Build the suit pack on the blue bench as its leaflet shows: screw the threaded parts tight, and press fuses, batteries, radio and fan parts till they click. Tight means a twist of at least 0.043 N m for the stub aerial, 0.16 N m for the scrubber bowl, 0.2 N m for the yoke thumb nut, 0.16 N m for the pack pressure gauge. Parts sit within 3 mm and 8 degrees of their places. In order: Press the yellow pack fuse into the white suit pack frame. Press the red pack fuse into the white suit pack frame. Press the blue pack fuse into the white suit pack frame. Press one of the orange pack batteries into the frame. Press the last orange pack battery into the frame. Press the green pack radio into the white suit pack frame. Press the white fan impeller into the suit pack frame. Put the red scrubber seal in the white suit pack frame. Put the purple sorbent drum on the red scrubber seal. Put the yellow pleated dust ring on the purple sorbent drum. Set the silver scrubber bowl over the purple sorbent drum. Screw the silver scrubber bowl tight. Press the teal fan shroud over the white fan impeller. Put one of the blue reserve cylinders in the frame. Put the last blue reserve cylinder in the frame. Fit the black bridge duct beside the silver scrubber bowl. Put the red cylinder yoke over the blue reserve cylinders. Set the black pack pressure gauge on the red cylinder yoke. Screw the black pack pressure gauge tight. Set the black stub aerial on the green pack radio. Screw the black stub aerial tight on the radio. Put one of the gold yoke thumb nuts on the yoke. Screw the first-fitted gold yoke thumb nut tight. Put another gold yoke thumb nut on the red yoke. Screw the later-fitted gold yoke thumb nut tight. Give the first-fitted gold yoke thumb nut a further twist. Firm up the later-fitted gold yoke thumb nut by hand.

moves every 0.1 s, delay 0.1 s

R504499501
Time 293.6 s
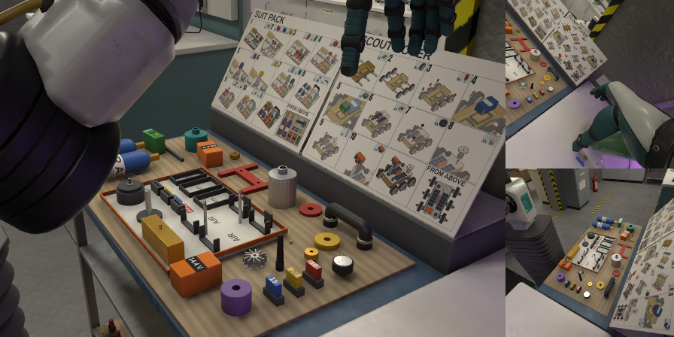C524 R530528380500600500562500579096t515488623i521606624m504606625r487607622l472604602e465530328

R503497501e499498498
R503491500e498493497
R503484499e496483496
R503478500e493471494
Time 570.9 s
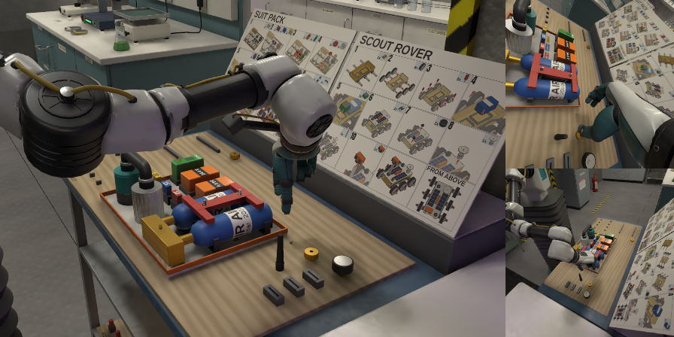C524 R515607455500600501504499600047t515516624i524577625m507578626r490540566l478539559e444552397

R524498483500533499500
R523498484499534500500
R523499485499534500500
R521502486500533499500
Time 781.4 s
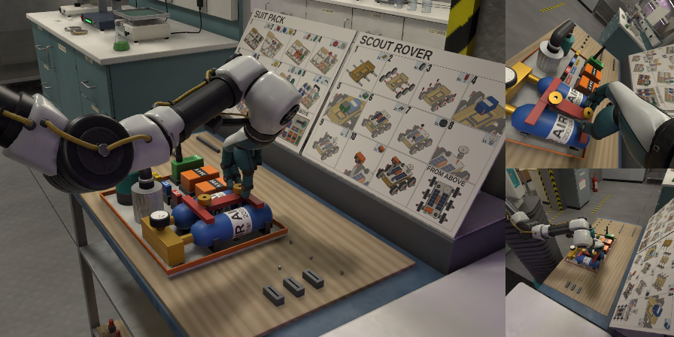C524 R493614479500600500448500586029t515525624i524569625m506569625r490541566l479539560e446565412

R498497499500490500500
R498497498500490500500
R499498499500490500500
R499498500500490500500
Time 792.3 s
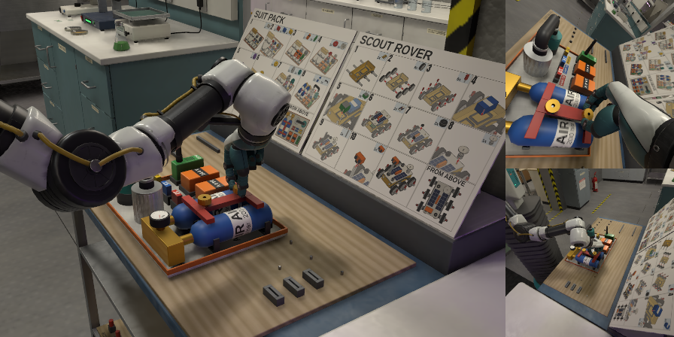C524 R493614479500600499481500598017t514529624i524561625m507563625r490541561l479540556e442572402

R499499499500548499500t503517495l500500498
R498499499500550499500r500501497l500501498
R498499499500552500500
R499499499499554500500
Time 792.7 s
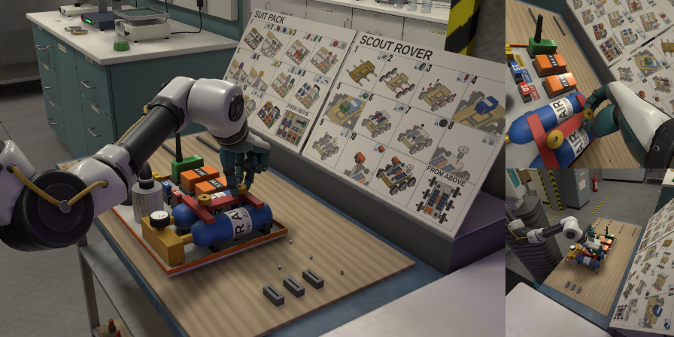C524 R493614479500600500550500587017t515530624i524561625m506563626r490541558l479540553e431582398

R499499499499555500500r499501499l500501499
R498499498498555499500
R498499498498555500500
R498499498498555500500r500501499l500501499
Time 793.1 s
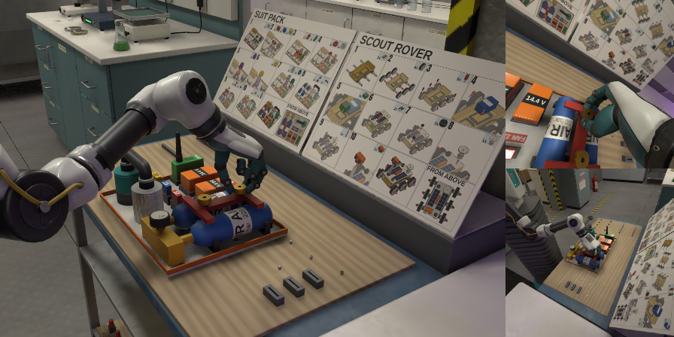C524 R493614480500600501599500515017t516530624i524561625m506563625r490542557l478541552e418584417

R497499498498555500500
R497499499498553500500
R497498499499549500500
R496498498499539500500
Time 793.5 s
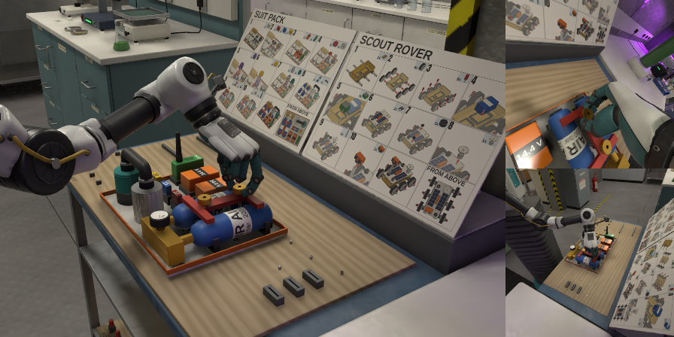C524 R493614479500600501580500441017t516530624i524561625m506562625r490543556l478542551e420571435

R496498499499530501500
R497498499499526501500
R496498499499523501500
R496498499500514501500
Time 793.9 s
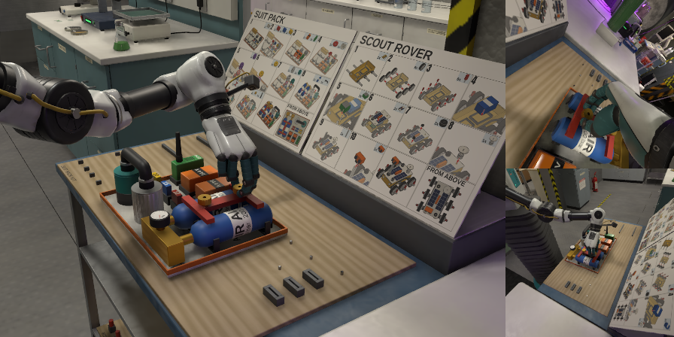C524 R494614479501600500550500414017t516529624i524561625m506562625r490543556l478542551e424560443

R496498499500505501500
hold
hold
Rt500512496i499493498m500492497
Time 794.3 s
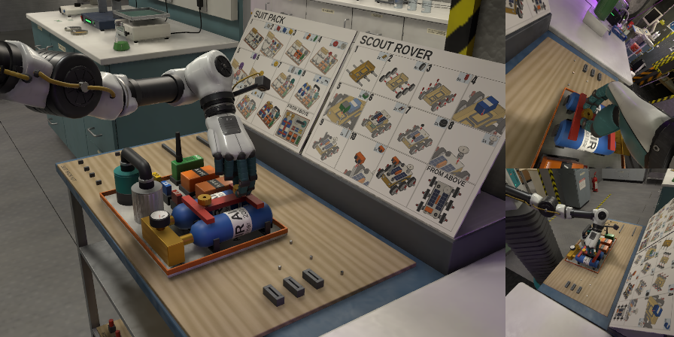C524 R494614479501600500539500408017t516529624i524561625m506562625r490543556l478542551e426554446

R496498499500498501500t500504499i500498499m500498499
Rt500499500i500501500m500501500
R496498499500496500500t500497500i500503500m500503500
R497499500500487500500t500495500i500506500m500506500
R498499500500477500500t499495500i499507500m500506500r500498503l500500503
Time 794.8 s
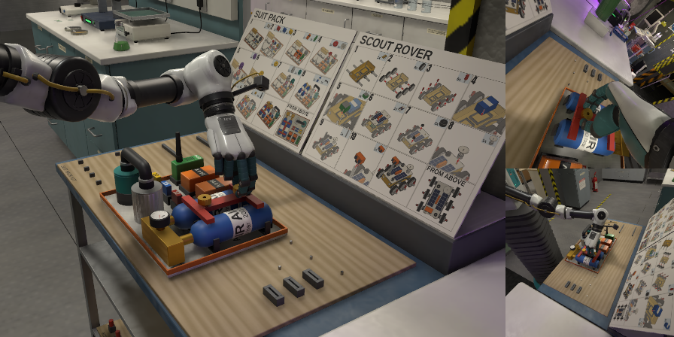C524 R493614479500600500543500410023t517527624i524564625m506564625r490543556l478542551e425559444

R498498499500473500500t499498500r500498507l501498505
R498497499499469500500t499500500i500502500r500500505l501497506
R499498499500461500500r500500503l500499503
R499499499500453500500r500500502l500500502
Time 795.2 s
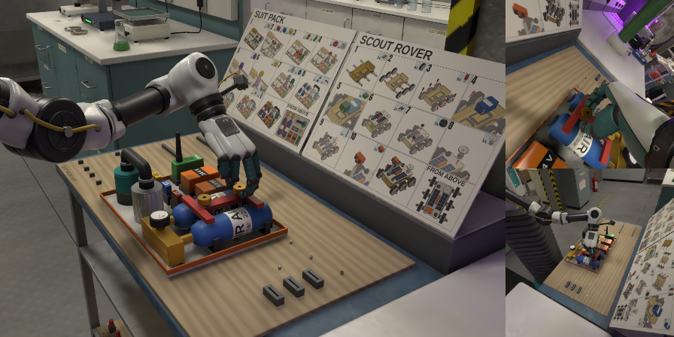C524 R493614479500600500577500437031t516524624i524570625m506570626r490541562l479540556e419574433

R499499499500448500500l500500502
R499498499500446500500r500500502
R498498500501445500500r500500502
R499498500501445500500l501500501
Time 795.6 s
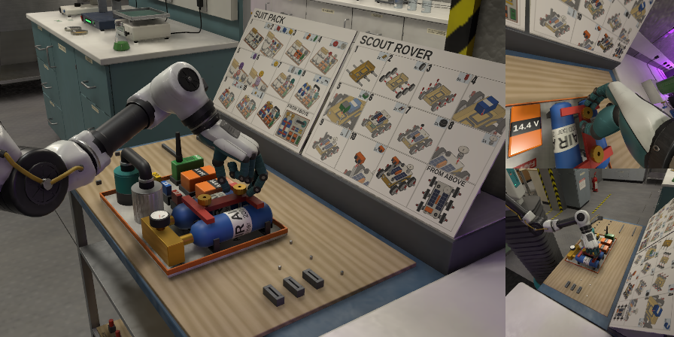C524 R493614479499600499600501498031t516524624i524570625m506570626r490541564l478540558e418583419

R499498500501445500500
R499498500501445500500r500499501l500499501
R499498500501447500500
R499498500500448501500
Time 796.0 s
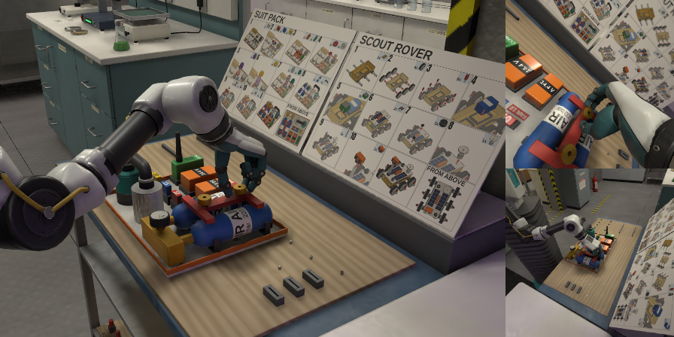C524 R493614479500600499570500571031t516524624i524570625m506570626r490541565l479539559e426585402

R499498500500450501500
R499498500501452501500
R499498500501452501500
R500497500500453501500
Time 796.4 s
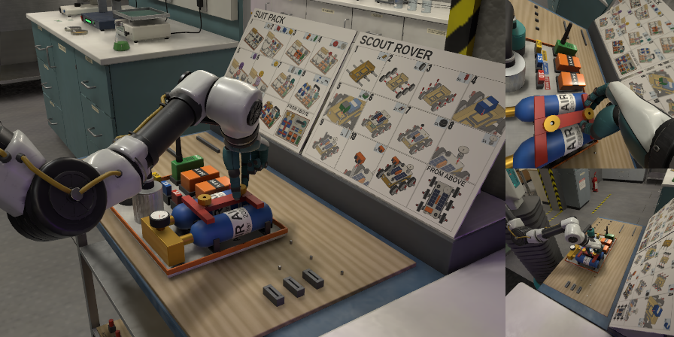C524 R493614479501600499503501600031t516524624i524570625m506570626r490540566l478539560e439576399

R500497500500458501500
R498497500500471501500
R497497500500483501500
R498497498500489500500
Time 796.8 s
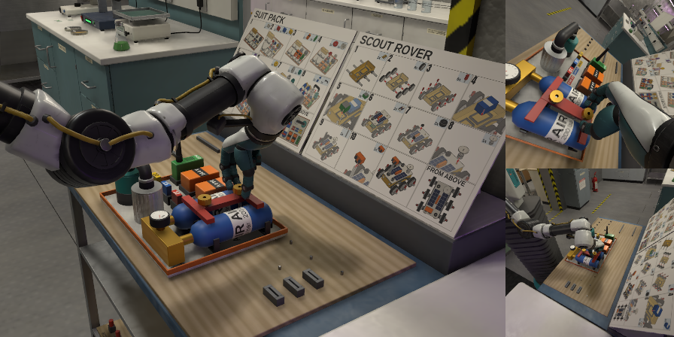C524 R493614479500600500448500585031t516524624i524570625m506570626r490540566l478539560e445565412

R499497498500490500500
R498498499500489500500
R498498500500489500500
R498498500500490500500
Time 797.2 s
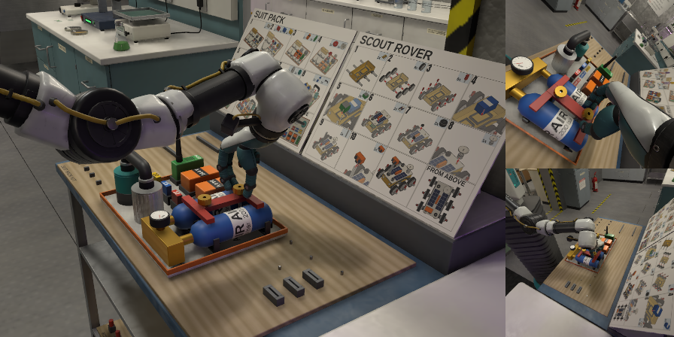C524 R493614479500600500434500575031t516524624i524570625m506570626r490540566l478539560e447560418

R499497500500490500500
R499498499500490500500
R497497499500490500500e505460524
hold
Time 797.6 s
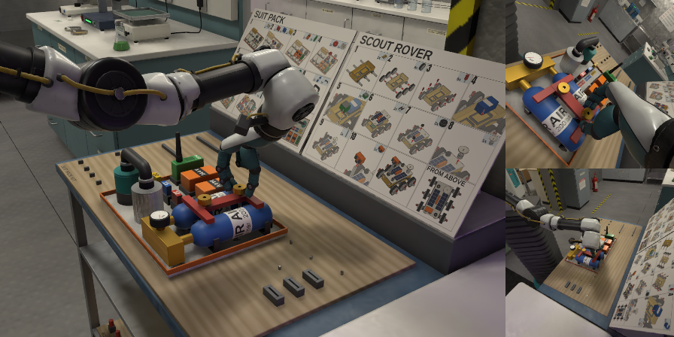C524 R494614479500600500424500564031t516524624i524570625m506570626r490540566l478539560e448550426

hold
hold
hold
hold
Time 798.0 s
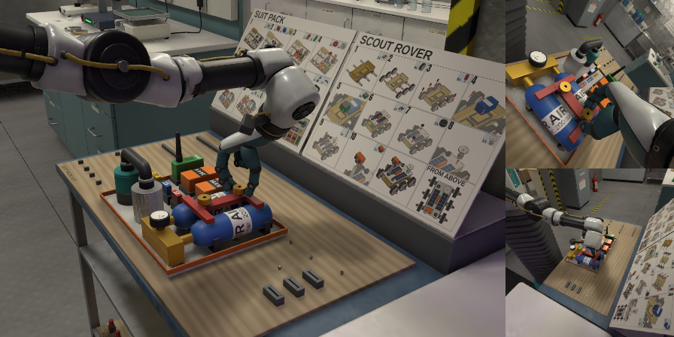C524 R493614480500600500420500560031t516524624i524570625m506570626r490540566l478539560e449544430

Rt499502500i500498500m500497500
R497498499500501500500t499504500i500495500m500494500
R497497499500502500500i500495500
R496497498t500504500i500495500m500494500
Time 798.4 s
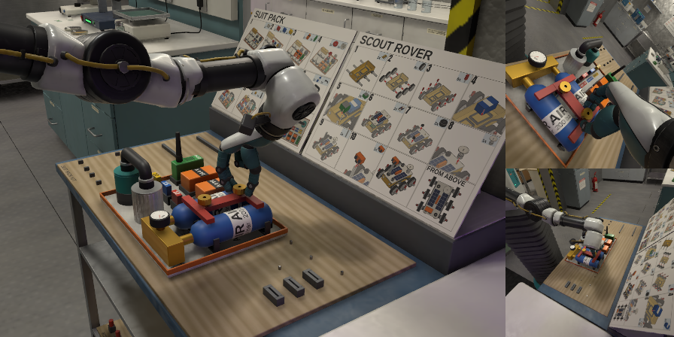C524 R493614480499600500421500561025t515526624i524566625m506566626r490540566l478539560e449544430

R497497498500502499500t500504500i500495500m500494500
R497498498500503499500t500499500i500495500m500497500
R498498498500508500500t501501500i500499500m500498499
R498499498500514500500t501509498i499497499m500495498r500500499l501501499
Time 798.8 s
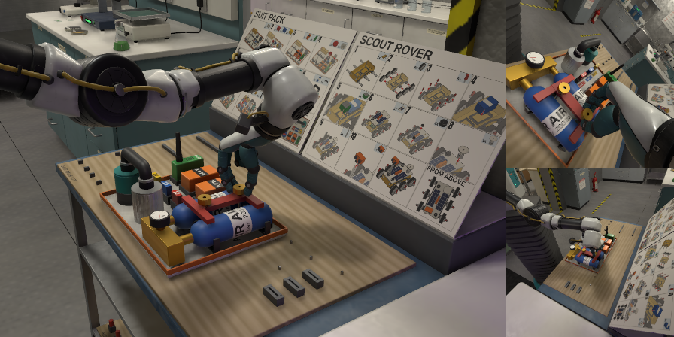C524 R493614480500600500424500565021t514526625i524562626m507562626r490540566l478539560e448551426

R498499498500518500500t502517495i499494497m499492496r500500497l501500497
R498498498500519500500t502521494i498491497m499489495l501500497
R498498499500518500500r500500497l501500497
R498498499500520500500t504519494i498491497m500488495r500500497l501501497
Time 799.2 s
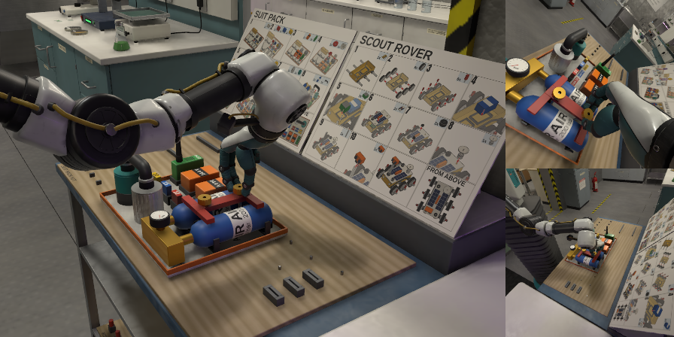C524 R493614479500600500445500583017t513530624i524561625m506562626r490540563l479539557e446564413

R498498499500531500500
R498498499500541500500r500500497l500500498
R498498499501547500500l500500498
R498498499501548500500r500501497l500500498
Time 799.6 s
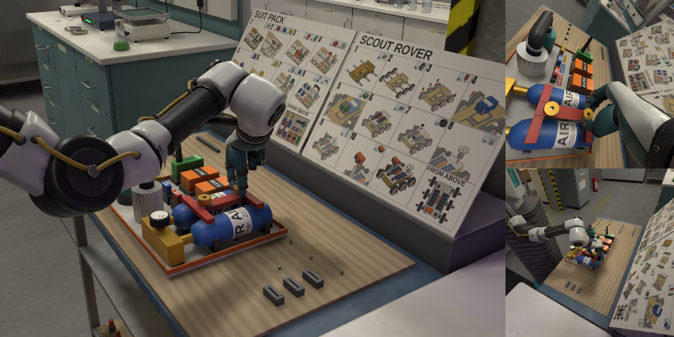C524 R493614479500600499487501599017t514530624i524561625m506562626r490540560l479540554e442572403

R498498499500549500500
R497498499500551499500l500501498
R497498499499552499500
R498498499499553500500i498490497r499501499
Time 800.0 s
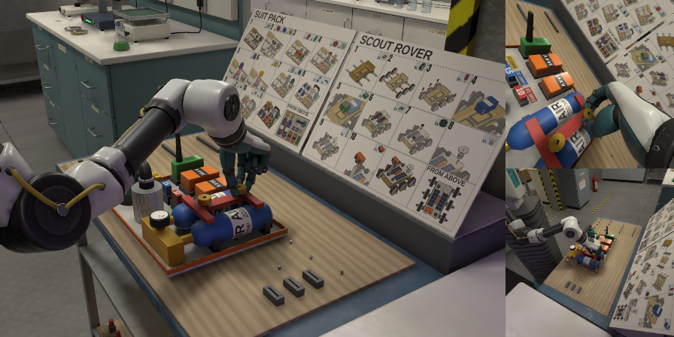C524 R493614479500600500556500583017t514531624i524562625m506563626r490541557l479540552e432582398

R498498500499555500500
R497498500499556499500t503517495r500501499l500501499
R497498500499556499500
R498498500499556500500
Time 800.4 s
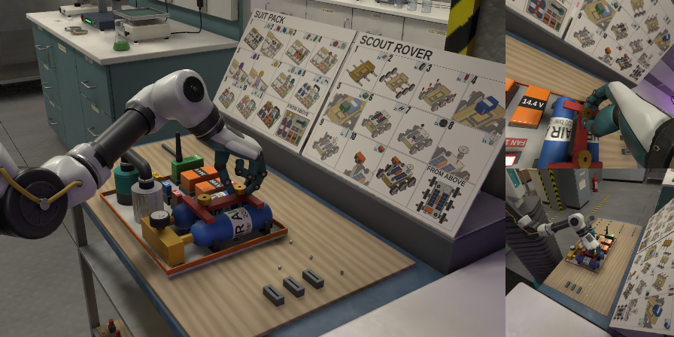C524 R493614479500600501599500517017t515531624i524563626m506563626r490542556l478541551e420585412

R498498500499555500500i498488496r499501499
R497498500499553500500
R497498500499549500500
R497498500499540500500
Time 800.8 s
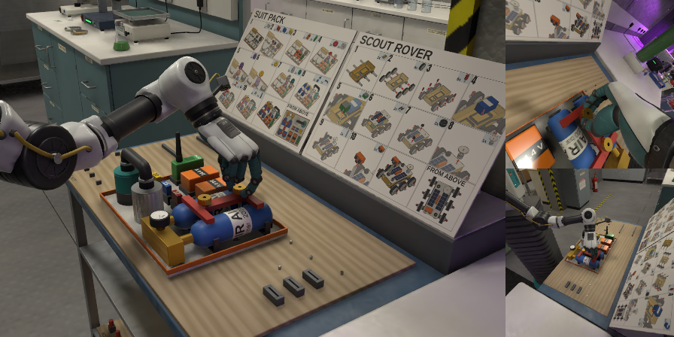C524 R493614479500600501581501442017t516530624i524562625m507562626r490542556l478542550e419576430

R497498500499531500500
R498498500499527501500
R498498500500524501500
R497498499500515500500t501518494i498490497r500501500
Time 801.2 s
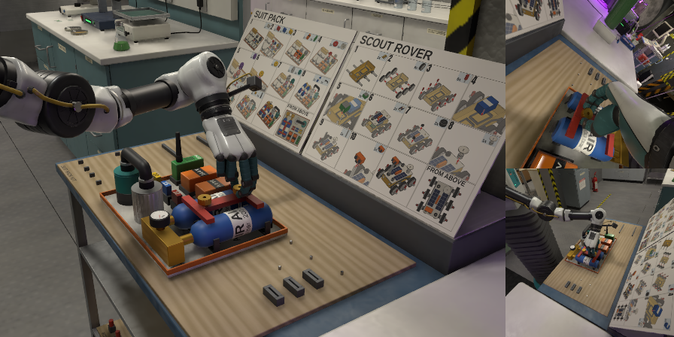C524 R493614479500600500547500412017t516530624i524562625m507562626r490543556l478542550e424560443

hold
hold
Rt500514496i498492498m499491497
R498498499500499500500t500505499i499497499m500497499
R498498499500498500500t500499500i500501500m500501500
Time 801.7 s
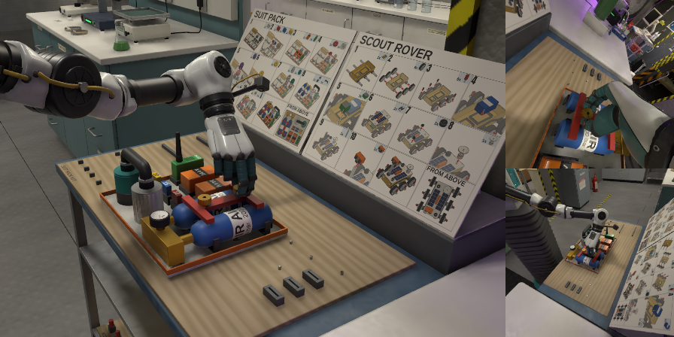C524 R493614479500600500539500408017t515530624i524562626m506562626r490543556l478542550e426554446

R498498499500496500500t500497500i500503500m500503500
R498498500500487500500t500495500i500505500m500505500
R498498500500477500500t500494500i499507500m500508500r500498503l501498502
R498498499500473500500t500497500i499505500m500506499r500499503l500498505
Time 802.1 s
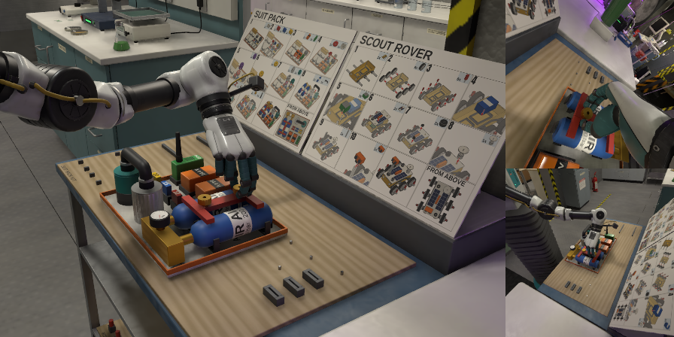C524 R493614479500600500551500414026t515526624i524566626m506566626r490543556l478542550e425558444

R499498499500470500500i500502500m500502499r500498507l500499504
R499498499500461500500r500499503l500499506
R499499499500452500500i500499500r500497504
R499498499500448500500r500499503l501499504
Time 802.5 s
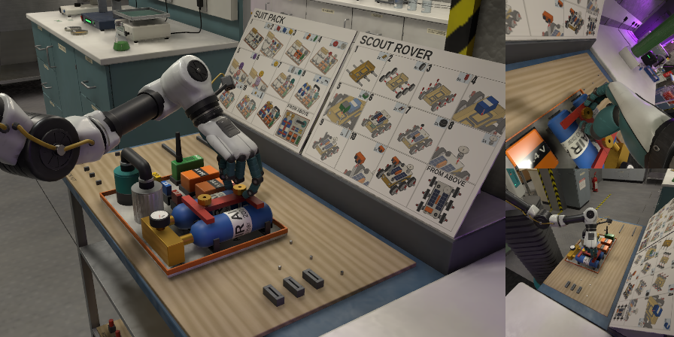C524 R493614479499600500592501460031t516524624i524570626m506570625r490540562l478539558e418578428

R499498499501447499500r500500502l501500502
R498498500501446500500r500500502
R498498500500445500500r500500502
R499498500500444500500
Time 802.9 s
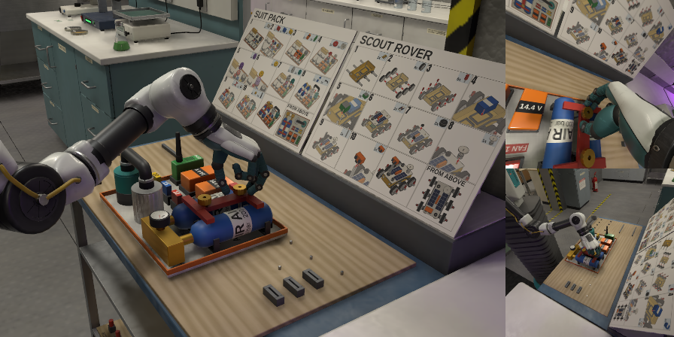C524 R493614479500600499593500537031t516524624i524569626m506570625r490539565l479539560e420585410

R499498500501445500500r500501501
R499498500501447501500
R499498500501448501500
R499498500501449501500
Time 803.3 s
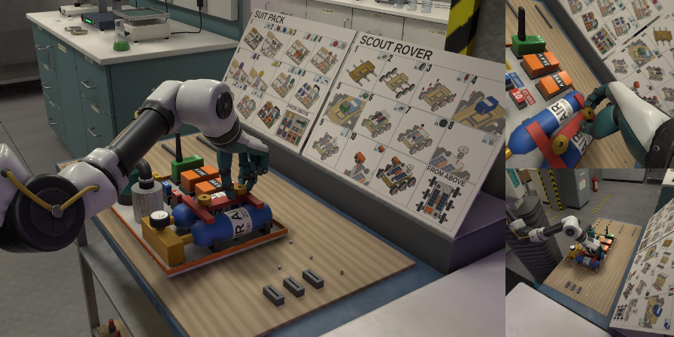C524 R493614479500600499547501588031t516524624i524569626m506570625r490540566l479539560e430583399

R499498500501451501500
R499497500500453501500
R500497500500453501500
R499497500500457501500
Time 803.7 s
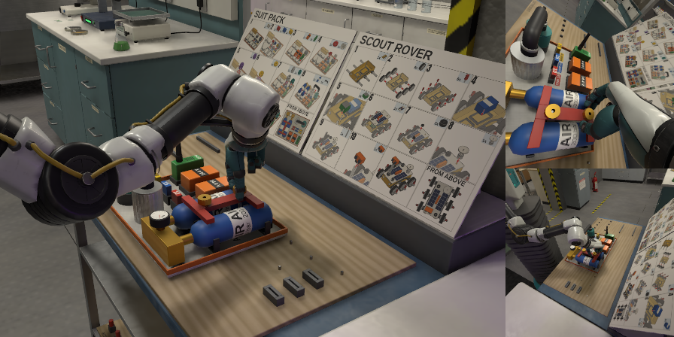C524 R493614479501600499477501597031t516524624i524569626m506570625r490540566l479539560e441574401

R498497500501469501500
R498497500500481501500
R499497498500486500500
R498497498500487500500
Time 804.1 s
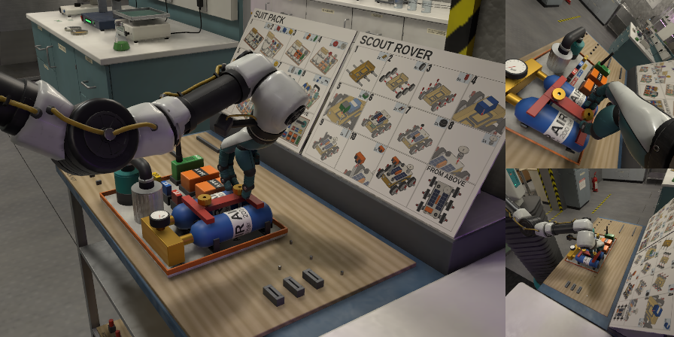C524 R493614479500600500440500580031t516524624i524569626m506570625r490540566l479539560e446563414

R498498499500487500500
R498498500500487500500
R499498500500487500500
R498497499499488500500
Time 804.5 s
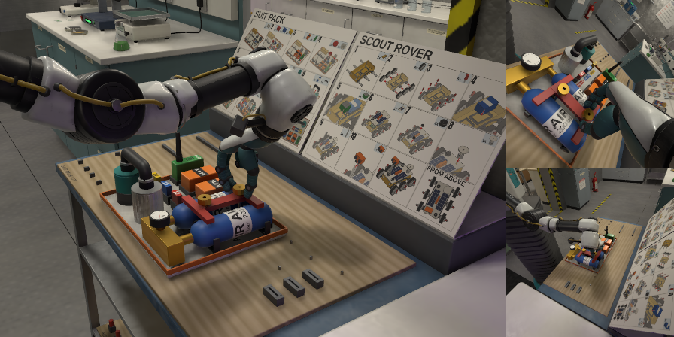C524 R493615479500600500424499565031t516524624i524569626m506570625r490540566l479539560e448552426

hold
hold
R497498497
hold
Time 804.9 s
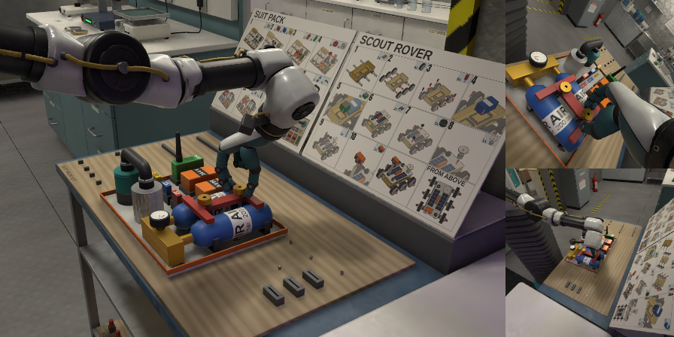C524 R493614479500600500420500560031t516524624i524569626m506570625r490540566l479539560e449544430

hold
Rt499503500i500495500m500497500
R497498499500501499500t499505500i500494500m500495500
R497498499500502499500i500494500
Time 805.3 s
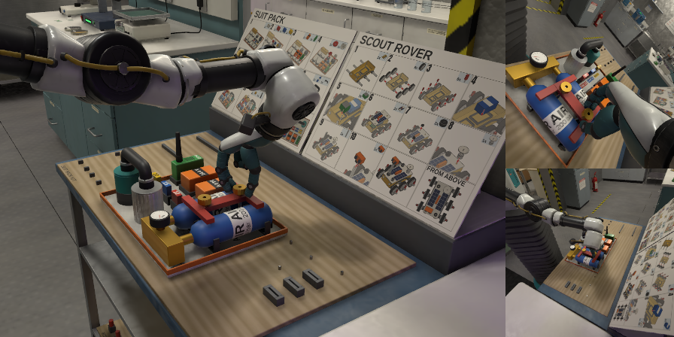C524 R493614479500600500420500561027t515525624i524567626m506568625r490540566l479539560e449544430

R497498498500502500500t500505500i500494500m500495500
R497497498t501499500i500494500m500495500
R497498499500503500500i500499499m500495500
R498498499500509500500t501502500i499496499m500499500
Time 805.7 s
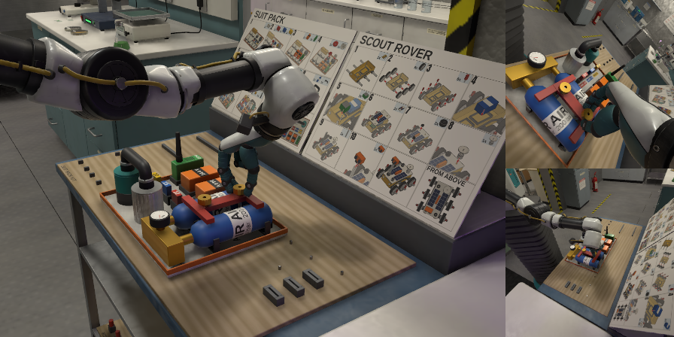C524 R493614480500600500423500563021t514526625i524561626m506562626r490540566l479539560e448550427

R498498498500515500500t502516496i498492497m500496498r500500498l500500499
R498498497501518500500t503528491i498486496m499491495r500500497l500500497
R498498498501519500500t505534486i497482493m499486493r500500497l501500497
R498498499500523500500m499485493r500500497
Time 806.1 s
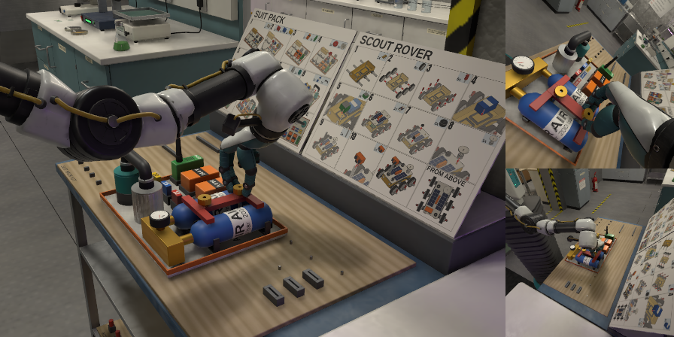C524 R493614479500600500437500578017t513530624i524561626m506563625r490540564l479539558e447560418

R498498500500532500500m499484492r500500497l501501497
R498498500500540499500t506526491i497486495m500486494r500500497
R498498500500544499500t505524492m500487495r500500497l500500498
R498497500501538500500t506527490i497485495m500486494r500501497l500500498
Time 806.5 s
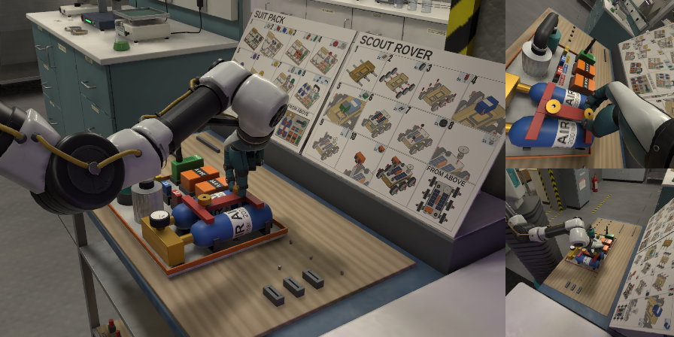C524 R493614479500600499482501598016t513530624i524560626m506563625r490540560l479540554e443571404

R498497500501521500500t506530488i497484494m499484492l500500498
Rt507531487i496484493m499483491r500501498l500501498
Rt508531487r500501498
Rl500501499
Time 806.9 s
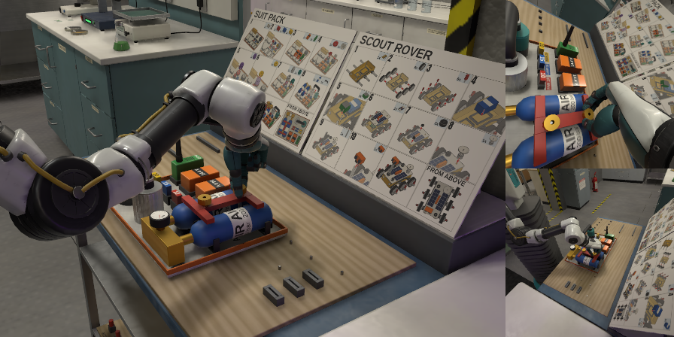C524 R493614479500600500509500600015t512530624i524559626m506563625r490541558l479540552e439577397

R499498499500504500500
R499498499500512500500m499483492r499501499l500501499
R499497499500515500500t507530488i498484494m499484493
Rt506526490i498485495m500486494r499501499
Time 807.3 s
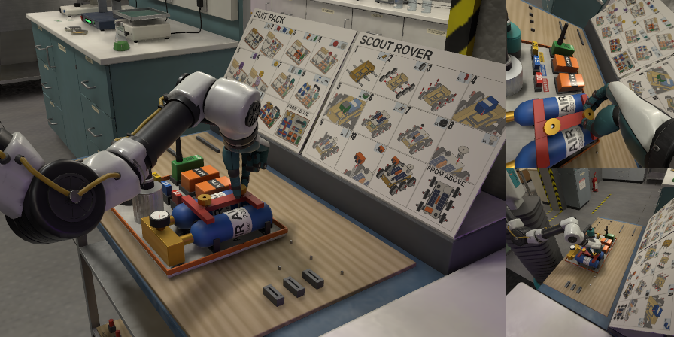C524 R493614479500600500519500598015t513531624i523560626m506563625r490542556l478541551e437578397

R499498499500503499500m500485493
Rt506529488i497484494m500484492r500501500
Rt506531487i497483493m499483492
R498498499499507500500
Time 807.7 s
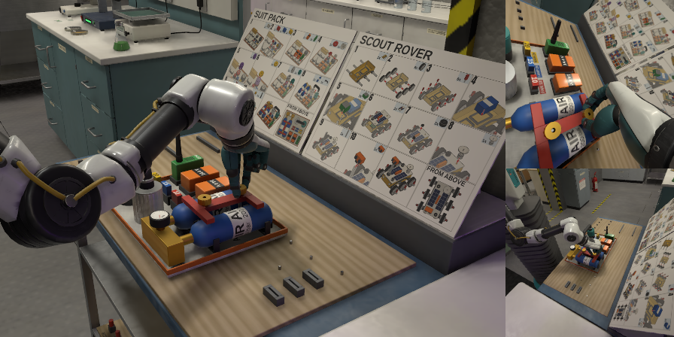C524 R493614479500600501524499597015t514531624i525559626m507563625r490543556l478542551e436579397

R498498499499524501500
R498498499500531500500
R498497499500520499500
hold
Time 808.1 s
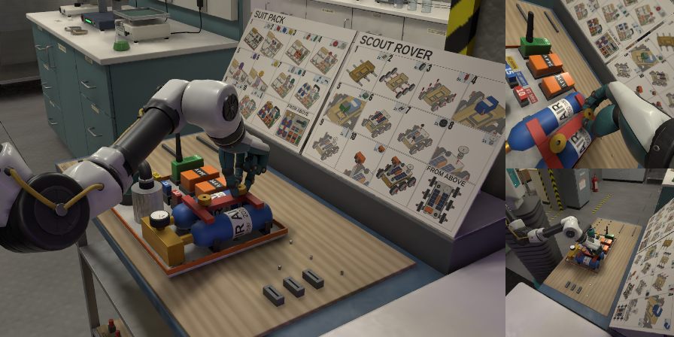C524 R493614480500600500552500585015t513531624i525558626m507563626r490543556l478542551e431582398

R499498499500502500500t509530487m498481490
hold
hold
R499498499499518500500
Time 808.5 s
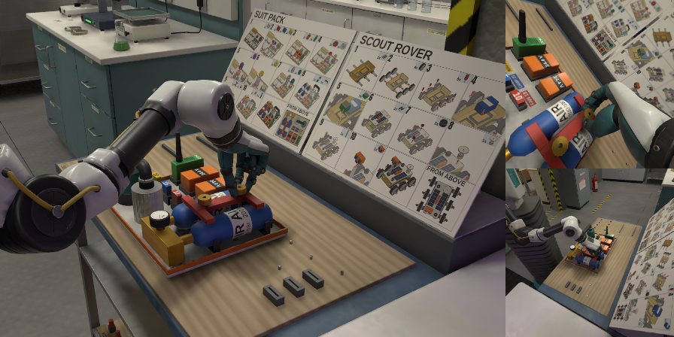C524 R493614480500600501555500584015t514531624i525558626m505563625r490543556l478542551e430583399

R499497499499534500500
R498497499500526500500
R498497499500510499500
hold
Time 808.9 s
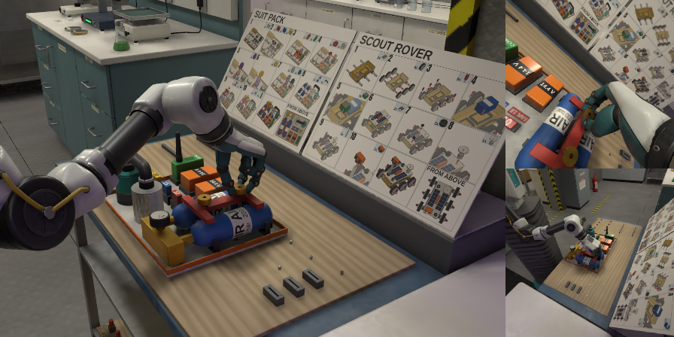C524 R493614480500600501579500562014t514531624i525558626m505563625r490543556l478542551e424585404

hold
R499498498499519500500
R499498498499534500500
R498497499500526500500
